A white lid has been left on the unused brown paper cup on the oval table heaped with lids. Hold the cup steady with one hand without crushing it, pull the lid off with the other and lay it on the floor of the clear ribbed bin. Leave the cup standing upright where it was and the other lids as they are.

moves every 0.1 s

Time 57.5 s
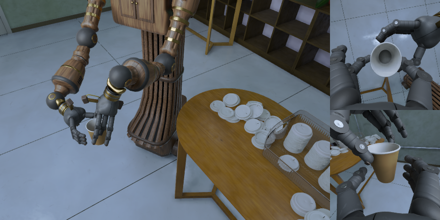C544 R432685418579514441440500420088t500447645i523552647m500552647r477552647e409644529 L439674414454588486470500595063t500543645i523412639m500463646r477411639e503656492

R479496516 L533502488500493500500
R478495518 L545503490500487500500
R479495518 L554504492500482499500t500495500m500506500
R482496515 L559505494501479499500
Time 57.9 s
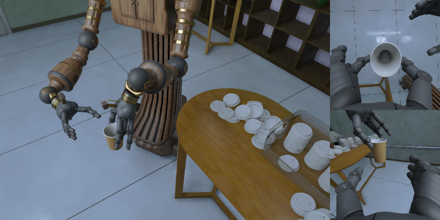C544 R421683426579514441440500420108t500437645i523563647m500563647r477563647e406652537 L459676408458588478452500588063t500543645i523411639m500463646r477411639e519660491

R487497510 L560505494501478500500
R493499505 L561506493500478500500
L561506493500477499500
R500499500 L560506494501477499500
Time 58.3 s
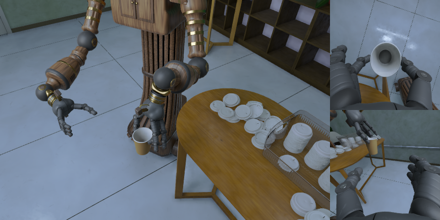C544 R418683428579514441440500420109t500436645i523563647m500563647r477563647e405653539 L483678406467588467428499569062t500542645i523411639m500463647r477411639e543661494

L560505494501478500500
L560505493500478500500
L560506493500478499500
L560506493501478499500
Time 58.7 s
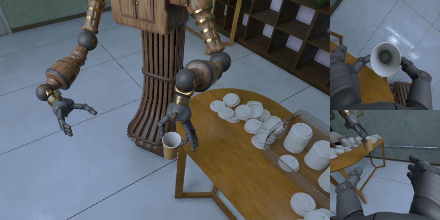C544 R418683428579514441440500420109t500436645i523563647m500563647r477563647e405653539 L513681402483589458407499537062t500542645i523411639m500463647r477411639e568654496

L560505493501477499500
L560505493501477499500
L560506493501478499500
L560506493500478499500
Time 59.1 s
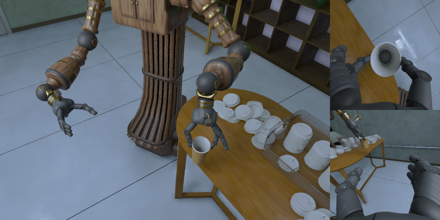C544 R418683428579514441440500420109t500436645i523563647m500563647r477563647e405653539 L537683400497590456400500507062t500542645i523411639m500463647r477411639e586641498

L560505493500477499500
L560505493501477500500
L559506493501478500500
L557506493500479499500
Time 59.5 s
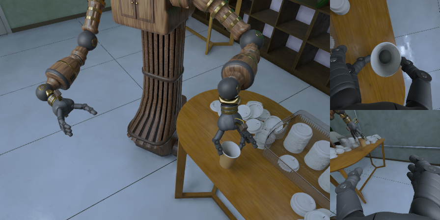C544 R418683428579514441440500420109t500436645i523563647m500563647r477563647e405653539 L564686397512590458404500473061t500542645i523411639m500463647r477411639e596629498

L551508494500481499500
L534516496500487499500
L517524498500493499500
L506524499
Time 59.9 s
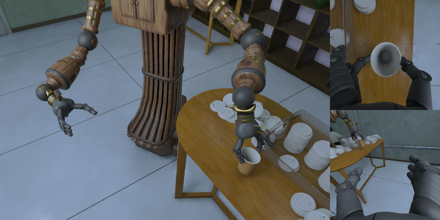C544 R418683428579514441440500420109t500436645i523563647m500563647r477563647e405653539 L584694394522590463414501449061t500542645i523411639m500463647r477411639e595630498

L501518500
L499512500
L499509501
hold
